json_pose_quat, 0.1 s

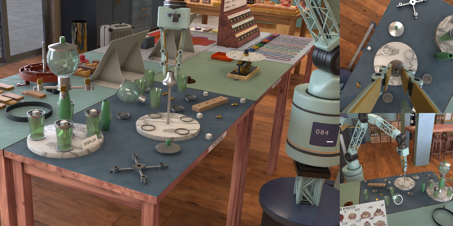R 462 -716 250, 14 0 -99, 0 -100 0, 29. Camera 2210 -548 738, -93 -9 -36, -11 99 5
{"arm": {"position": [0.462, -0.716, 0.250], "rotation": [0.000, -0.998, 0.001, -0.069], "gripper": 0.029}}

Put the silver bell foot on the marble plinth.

{"arm": {"position": [0.463, -0.716, 0.213], "rotation": [-0.001, -0.998, 0.001, -0.069], "gripper": 0.026}}
